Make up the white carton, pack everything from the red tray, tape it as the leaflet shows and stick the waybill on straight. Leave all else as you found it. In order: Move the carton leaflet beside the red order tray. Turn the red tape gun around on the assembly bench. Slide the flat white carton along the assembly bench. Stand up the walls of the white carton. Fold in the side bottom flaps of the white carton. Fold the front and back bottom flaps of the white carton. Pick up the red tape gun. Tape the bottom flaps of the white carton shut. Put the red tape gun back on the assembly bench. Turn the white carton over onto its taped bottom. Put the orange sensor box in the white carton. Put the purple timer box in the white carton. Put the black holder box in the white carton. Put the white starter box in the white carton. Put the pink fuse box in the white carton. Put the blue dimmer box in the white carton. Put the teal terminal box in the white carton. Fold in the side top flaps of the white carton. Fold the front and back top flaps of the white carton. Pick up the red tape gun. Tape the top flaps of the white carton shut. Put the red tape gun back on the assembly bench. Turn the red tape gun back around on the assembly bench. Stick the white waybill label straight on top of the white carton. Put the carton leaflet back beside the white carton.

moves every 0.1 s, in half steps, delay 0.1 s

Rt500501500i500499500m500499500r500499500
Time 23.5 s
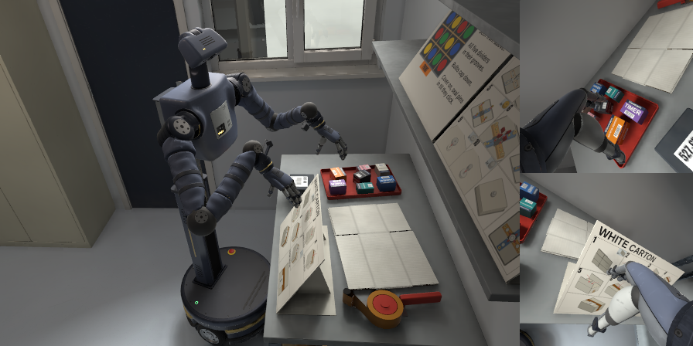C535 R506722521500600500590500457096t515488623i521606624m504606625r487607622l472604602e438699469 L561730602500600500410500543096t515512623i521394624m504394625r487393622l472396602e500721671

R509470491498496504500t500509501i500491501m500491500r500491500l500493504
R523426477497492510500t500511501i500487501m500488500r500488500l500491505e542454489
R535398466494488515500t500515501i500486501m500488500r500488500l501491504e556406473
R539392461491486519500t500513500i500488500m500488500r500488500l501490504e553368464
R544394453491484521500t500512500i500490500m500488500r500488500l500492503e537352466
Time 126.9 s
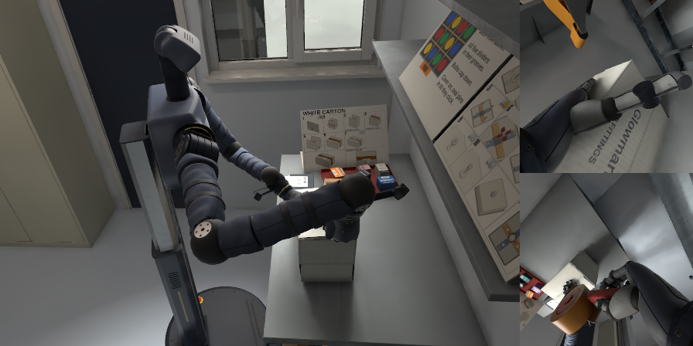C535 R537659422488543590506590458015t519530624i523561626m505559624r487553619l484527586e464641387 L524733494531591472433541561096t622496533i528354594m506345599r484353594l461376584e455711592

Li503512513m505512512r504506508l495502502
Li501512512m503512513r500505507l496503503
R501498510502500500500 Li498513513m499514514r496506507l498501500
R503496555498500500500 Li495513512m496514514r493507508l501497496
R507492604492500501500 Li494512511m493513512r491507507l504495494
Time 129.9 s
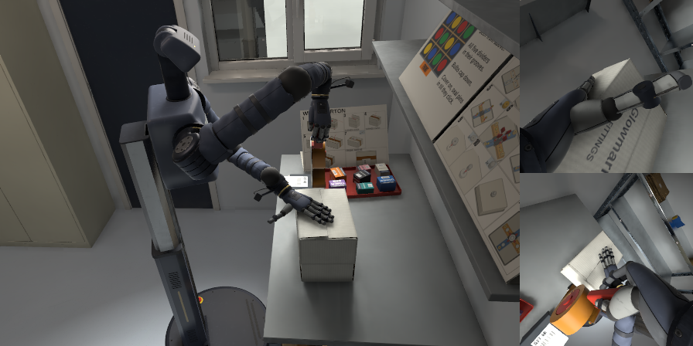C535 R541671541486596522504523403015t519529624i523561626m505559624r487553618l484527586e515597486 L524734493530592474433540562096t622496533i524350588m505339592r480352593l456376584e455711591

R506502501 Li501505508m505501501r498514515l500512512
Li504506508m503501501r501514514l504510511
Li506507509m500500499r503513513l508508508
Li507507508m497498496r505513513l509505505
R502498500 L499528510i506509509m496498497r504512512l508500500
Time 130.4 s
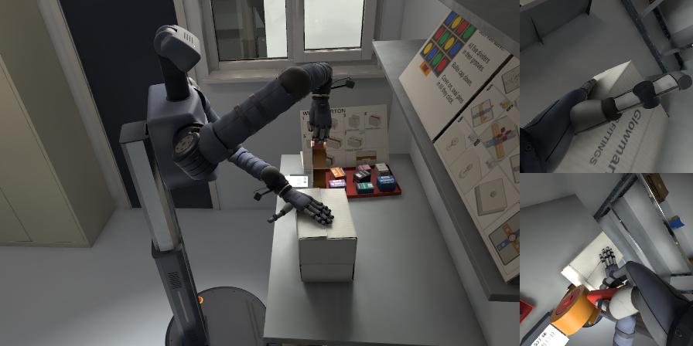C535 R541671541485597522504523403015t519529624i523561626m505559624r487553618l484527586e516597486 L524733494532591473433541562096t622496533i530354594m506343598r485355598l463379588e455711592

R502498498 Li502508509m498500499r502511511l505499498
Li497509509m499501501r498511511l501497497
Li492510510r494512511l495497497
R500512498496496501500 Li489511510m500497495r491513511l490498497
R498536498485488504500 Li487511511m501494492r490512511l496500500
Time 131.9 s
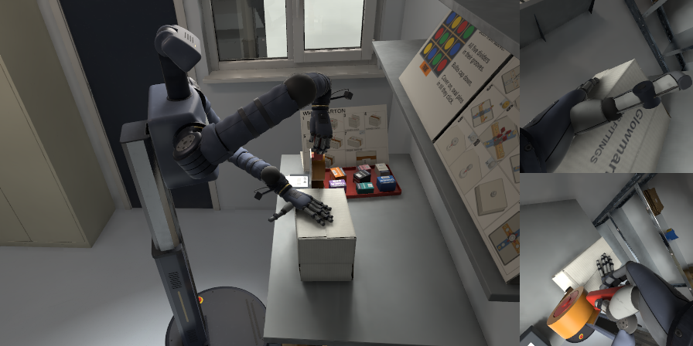C535 R540678534482598513511515402015t520529624i523560626m505558624r487553618l484527586e518601483 L524733494530591472432541561096t622496533i533356595m505344599r488354595l460375583e454711592

R501498510496498499500 Li485510511m495511512r487508508l501499499
R502496534492496499500 Li485510510m497513513r487509509l501501501
R502498531492496499500e499518540 Li486512510m502514514r488510509
R502498502494496499500 Li491511510m509514514r492507508l501502502
R501500476 L504530513i497510509m515514513r499506507
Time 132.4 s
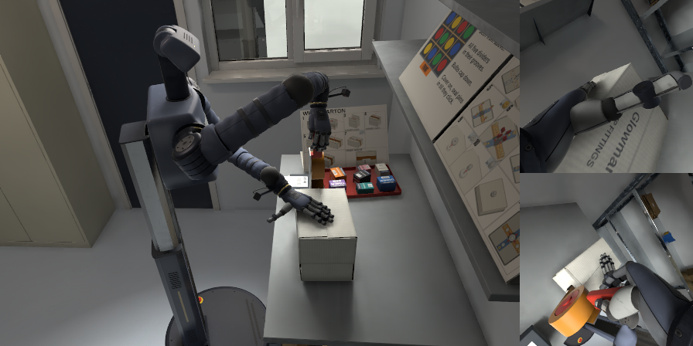C535 R540678538482598508514510402015t520529624i523560626m505558624r487552618l484527586e518604488 L524733493531591472434542562096t622496533i519358598m498347603r475357598l461376584e455711592

R501500464 Li505508508m515513512r507504506
R502498470 Li511507507m515512511r513504505
R504498482 Li513506506m514511510r514501501
R503498490l501500498 Li512505505m511510509r514495492
L498530504i505504504m503509508r507495492
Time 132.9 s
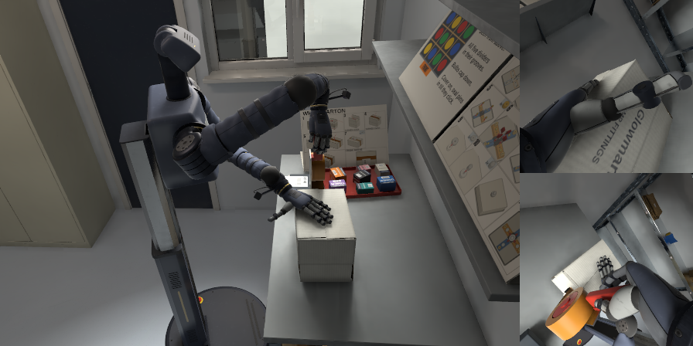C535 R540678533482598509514512402015t520529624i523560626m505558624r487552618l485527585e519602483 L525733495531591472432542560096t622496533i536356596m515346601r492354596l462377585e454711592

Rl501500497 Li496504504m492507507r498495493
R502486488494500501500 Li488498499m485507507r486495493
R502470484492498501500 Li487494492m485509509r485495493l498501501
R504454484l501500498 Li487495492m485511511r492499498l497501502
R502448484 Li488496492m486513513r500502503l498503504
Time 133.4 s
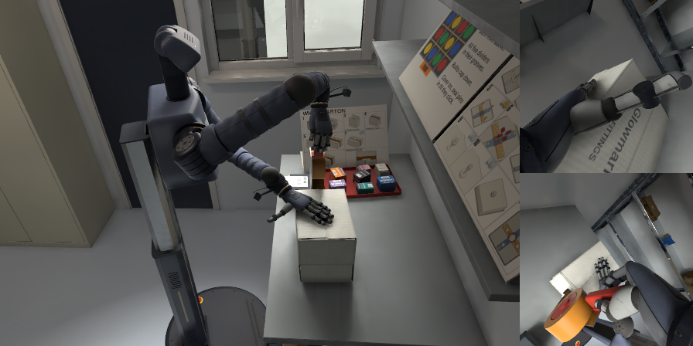C535 R540673532482598508515511402015t520527624i523559625m505557624r487552618l484527583e518600482 L524734493530591472433541562096t622496533i523351590m503343597r479350590l459376583e455711592

R501448478498500502500 Li495496492m489513513r503505507l500505506
R500454468502500500500e488470466 Li504496493m494514514l503505507
R502468450506500501500e491474444 Li515497496m500515516r503503504l505502503
R504486434510498501500e494484423 Li512502503m505515515r503503503l506500501
R504500420512498502500e495494411 Li505505507m509515515r504503503l505497497
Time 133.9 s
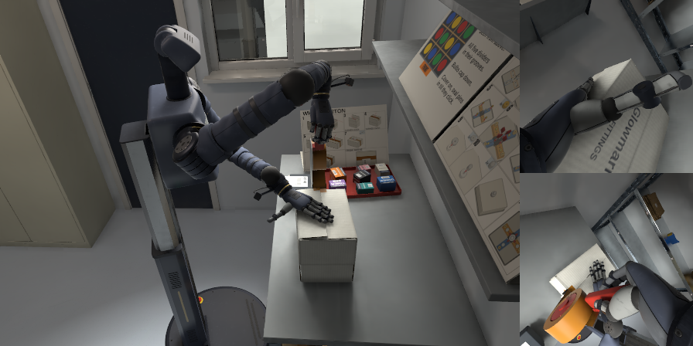C535 R540664522482596520516523404015t520527624i523558625m505556624r487551618l484527582e516594467 L524733494531591473433541563096t622496533i530350589m502344599r484353595l462376585e455711592

R503500414510500501500e490496408 Li498505507m510515515r502503503l502496494
R502500409506500501500 L498518504i495503504m510516515r500506506l498496494
R500504407504500499500 L493508505i492501502r496508508l497499498
R500510407504500499500 L479490505509498511500i492497495m503516515r492509510l498500500
R501516415508500501500 L459474509509500511500i497495493m498515514r490508509l499502502
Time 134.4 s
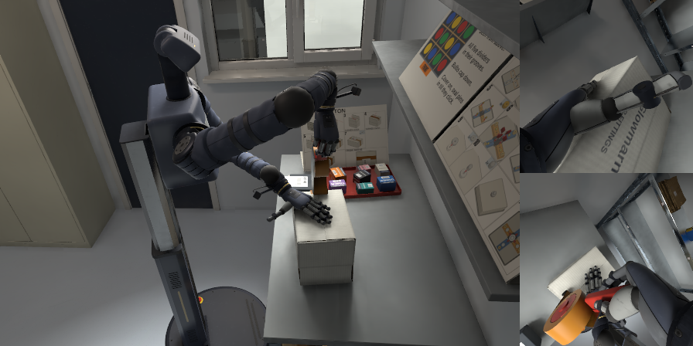C535 R540664502483593532515535408015t519526624i522557625m505556624r487551618l484527582e511595439 L522731494529592474432539562096t622496533i523354594m509349605r482358600l461374582e455711592

R500516423510500501500 L439470518511502511500i502499499m494511510r491505505
R497514431508500501500e469520427 L423476532510504513500i504501501m490502502r499497497l501502502
R495516433508500499500e465522431 L427496533509504511500i504503504m489491491r505494493l501501502
R495518429510500499500 L448520526507504507500i502503504m492486484r507494493
R496520421512500500500 L476540515505502505500i501503503m502490489r505496496
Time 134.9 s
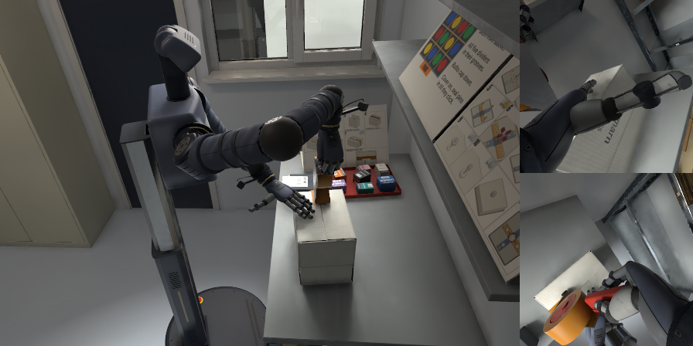C535 R539666482483587546516549414015t520526624i522557625m505556624r487551618l484527582e501603417 L504729501521596480431529566096t622496533i527355595m496346601r481357598l462376585e449712598

R499524413514498500500 L497548506i500502502m507497497
R500526407516498500500 L506542501m511502504r502500501l500500499
R501530401518500500500 L502534500i500506507m515508510r502505506l499499499
R499532397520500501500 Li500511513m515514516r503510511l496497495
R499536395520500501500 Li500513514m515515515r502512514l494497495
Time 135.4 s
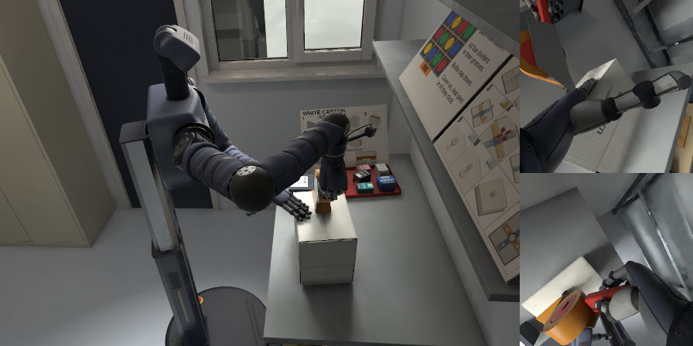C535 R538672458483576563516565426015t520526624i522557625m505556624r487551618l484527582e483622396 L505732501525594477432534565096t622496533i528354593m507343597r484353594l460375582e445713600

R501538395520500501500 Li499513514m511515515r501514515l494497495
R501538399520500499500 Li497514514m507514514r500515514l501500500
R501540399520500499500 Li495513512m501515514r498512512l504502503
R501542401520500499500 Li493512512m495514514r496511510
R502540407520500501500 Li492511510m491513512r496509508l502500500
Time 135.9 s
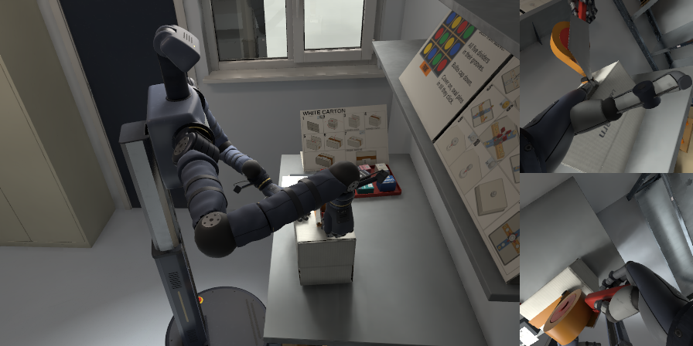C535 R537680435484561578517579441015t520526624i522557625m505556624r487551618l484527582e464639387 L505731501526593475433536565096t622496533i527358598m508347603r482357599l461377585e444713600

R503538418518500500500 Li493509508m490513511r497508507
R505534430516500500500 L503536508i496507507m491512510r500505505
R504532440514500500500 Li501505506m493511509r505503503
R505528448512500500500 Li505505505m497510510r509502502
R504524454510502499500 L503532510i509506506m500510511r514502503
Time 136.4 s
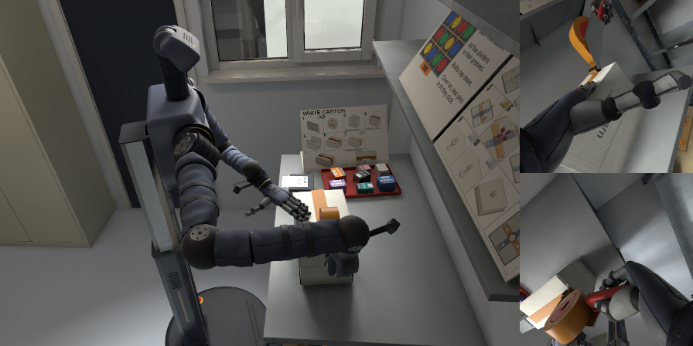C535 R537688416484544588517590459015t520527624i523558625m505556624r487551618l484527582e460643386 L505732500526594476433535566096t622496533i524355595m503345600r481355596l461377585e445713600

R504516468506502499500 Li512507507m501508510r515503504
R502508484 Li511510509m501510511r513505506
R502504496496500499500 Li510511510m499513514r506508508
Li506511511m496513514r497507508
R504502501496500499500 Li501512512m491513513r488503504
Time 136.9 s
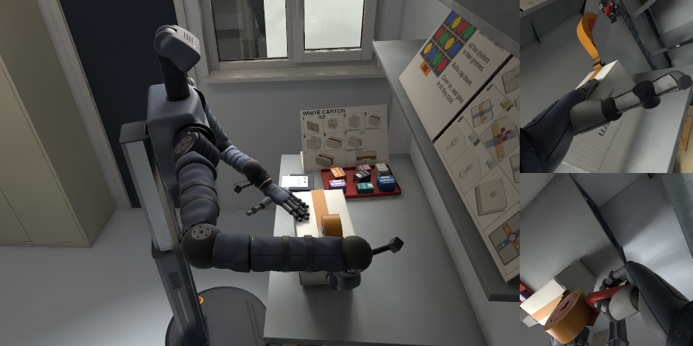C535 R537689413484542590517590461015t520527624i523558625m505556624r487551618l484527582e460643387 L505732501526594475432535565096t622496533i531356596m509345600r491354596l462377585e444713600

Li497513512m488512511r486504503
R508500501490498501500 Li495513512m486511510r486502501
R510494501482498502500 Li495513513m487512511r485500497
R511496495484498502500 Li498511511m491514512r491502500
R508506485494498503500 Li503510511m496515514r500503503
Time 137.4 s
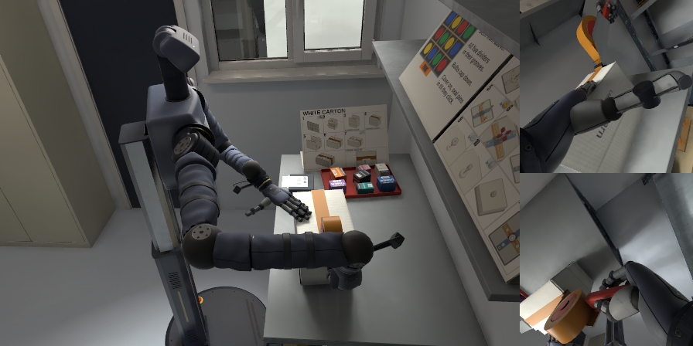C535 R537689411483549585517587454015t520528624i523559625m505557624r487551618l484527582e461642387 L504732500525594476433535566096t622496533i522356596m499345600r471355595l461377585e445713600

R506506483l501500499 Li507512512m501515515r513504506
R503502490502500500500l501500498 Li510514513m505514514r515505508
R502498498l501500497 Li512514512m506514514r515507509
R500496498 Lm505514514r515508508
R502498498504500501500r501496498 Li506512511m501513513r513508507
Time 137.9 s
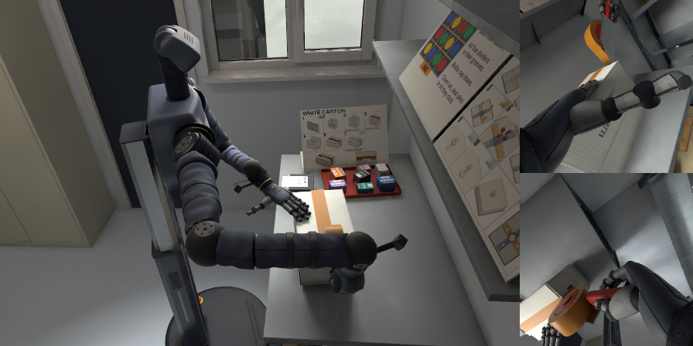C535 R538690409482549585517587453015t520528624i523559625m505557624r487551617l484527580e462641387 L505731501526593475433536564096t622496533i533358598m511347602r488356598l461376585e444713600

Rl501501498 Li499511510m494513513r508507506
Li492509509m487512512r500505505
R502502496504500501500 Li487507508m485512512r493504505
Li486506507m485512511r487503503
R502500500504500501500 Li487507506m486511509r486504503
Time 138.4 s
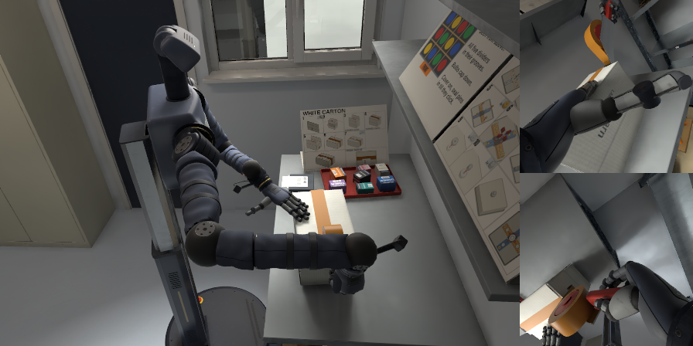C535 R538690409482548586517587454015t520528624i523559625m505557624r488551618l484528579e462641387 L504732500526593475433536566096t622496533i521356596m499345600r479355597l461376584e444713600

Li493507506m491508507r490505504
R504498502 Li502500500m499508508r497505505
R505498505 Li512495494m508509510r505506506
Li515495493m515511511r513506507
R505510509512500500500 L503528510i515496493m515514514r515509509
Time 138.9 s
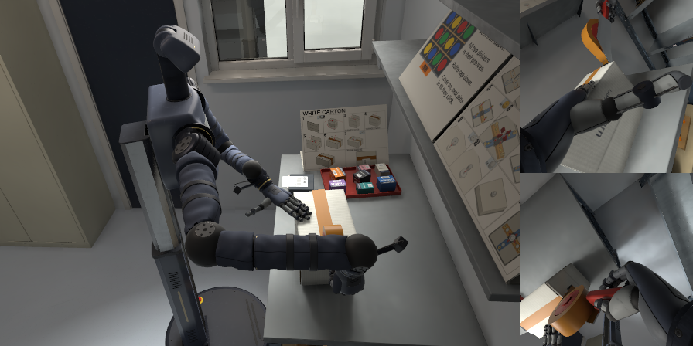C535 R538690409482547586517588455015t520528624i523559625m505557624r488551618l484528579e462641387 L505732501525594477433534566096t622496533i530352591m505343597r483353594l461376584e445713600

R504528515524500501500 Li513498494m515516515r515513512
R502534518526500501500 Li500501501m510515514r509512512
R503530521522500501500 Li493503504m503513514r501510511
R503524525516500500500 Li491502504m494511513r491508510
R502520531512500500500 L496528499i492499499m487510511r487508510
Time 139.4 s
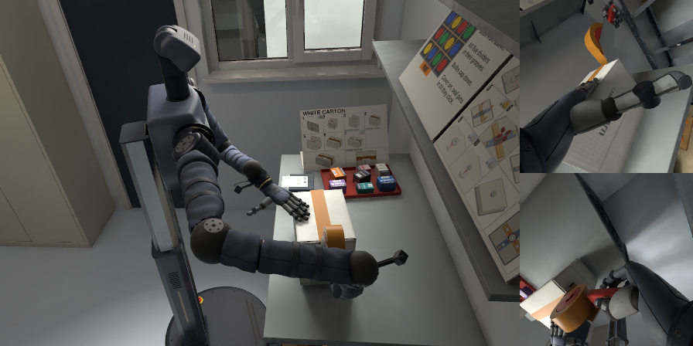C535 R538698413482535592516593467015t521531624i522563626m505560624r488551618l484528579e465640387 L505732501526594476432535564096t622496533i528354594m507344599r485353595l461376584e444713600

R500524532l501500498 Li492496494m485511512r487509510
R500528528m500487495 Li495495492m489512512r488513512
R502518533504500501500l501500497 Li499495492m498513513r496507508
R501496538494500501500r501496498 Li504499499m510514516r507503504
R500472548486500502500l501501498 Li505503504m515514516r515500501
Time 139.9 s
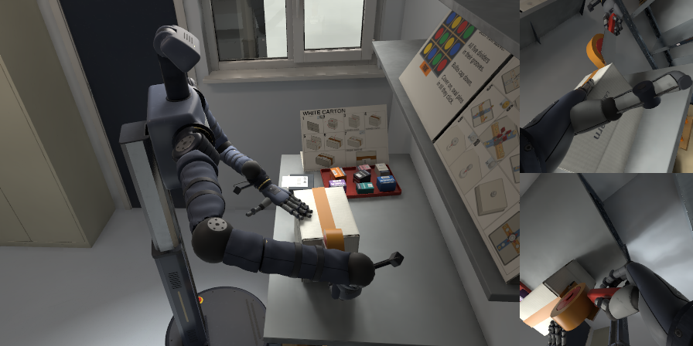C535 R539702418482541590516591462015t521531624i523563626m505560624r488551618l483528577e465640387 L505732501527594477432535565096t622496533i523350588m492344598r471354595l461376584e444713600

R499454558480498501500i497471487e491496495 L499526504i504505507m515514516r515499500
R498444562476498501500 Li501505506m515514516r515503504
R500444563476500501500 Li500507508m515515516r515508508
R500446561476500499500 Li499511512m515515516r511511511
R503448557476500499500 Li497513514m515514515r505513514
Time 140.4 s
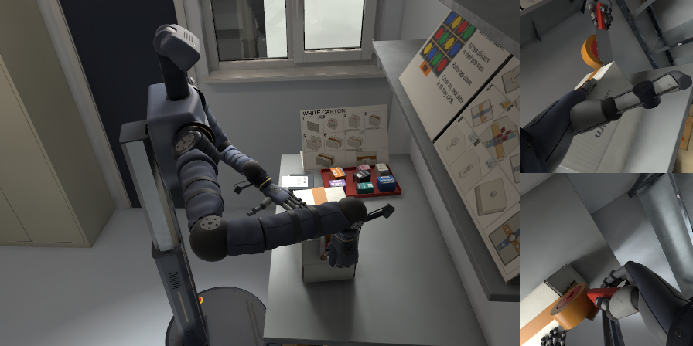C535 R539690430482567572517574435015t521532624i521563626m505560624r488552618l483528576e466638388 L505732502526594476431535564096t622496533i529355594m503344599r490353595l461376584e444713600

R500464544486500500500 Li495512512m515515514r496513513
R503484527 Li494511511m513512511r489513513
Li494510510m507507506r487513512
Li495508508m500506505r487511510
Li498507508m493505505r487511508
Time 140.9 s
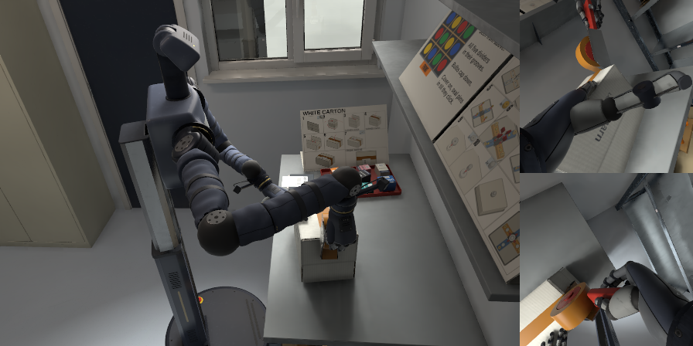C535 R538685434482574565517567428015t521532624i521563626m505560624r488552618l483528576e469636389 L505731500527593475433536565096t622496533i522357597m510346601r481356599l461376584e444713600

R502502512 Li503506507m489506506r490509507
Li509507507m487508507r494507506
Li513507508m489509509r500507507
R503504494508498501500 L499512506i513508508r507507507
R502506466512496500500 L496470499510494515500i513509508m496507508r512507508
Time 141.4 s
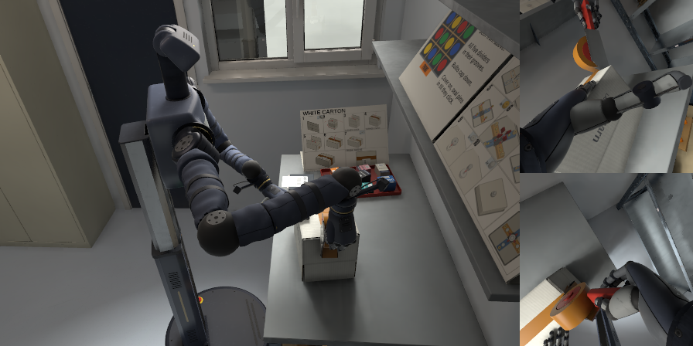C535 R538686433481572566518569430015t521531624i521562626m505559624r488552618l483529576e469636388 L504730501525594477432534565096t622496533i529358598m498347602r480357599l461376584e445712600

R502504438514494500500 L495432505i512504502m502507508r515507507
R498498419516494498500 L503412525507496509500i506501498m510503504r512501502
R497482417516496498500l501500498 L511414554i495495495m507497497r500495496
R496454423516498500500l500500498 L523430586i490496497m502495495r494494494
R499444443514498500500l500501497 L535442607m499495494r492496495
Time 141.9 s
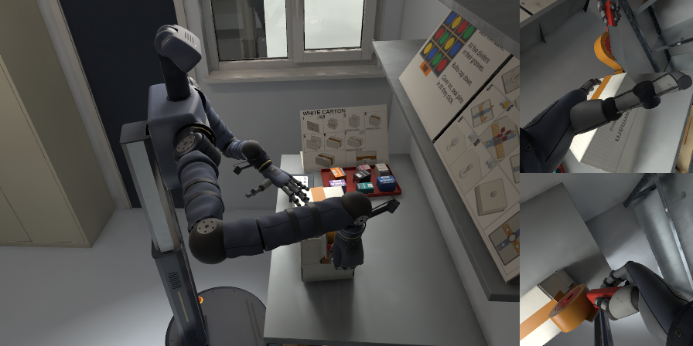C535 R538681413479564574521577440014t522531624i521562626m505559624r488551618l483529575e463639387 L507711514521596481429528565096t622496533i530358597m505348604r486358601l461376584e453708604

R499464474 L546450613i495498499m499497497r495496495
L548452609r497495493
L545452607
L537448606r499497496
L527444606
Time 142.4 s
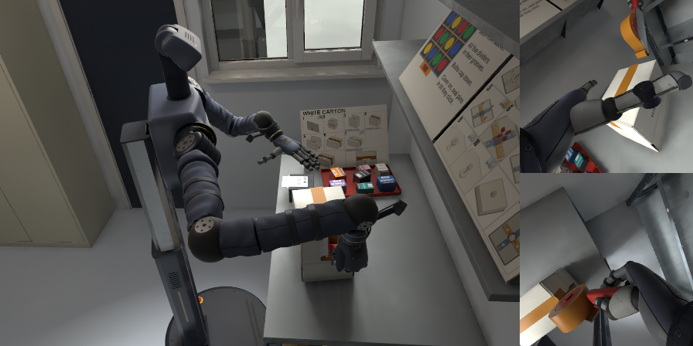C535 R539678411478562575521578441015t522531624i521562626m505559624r488551618l483530573e463639387 L518699540521596481429528565096t622496533i527356597m504346602r482355598l461376584e454694627

L516442609r500497496
L506440612500502500500
L496440610r500498497
L486438607
L479436604
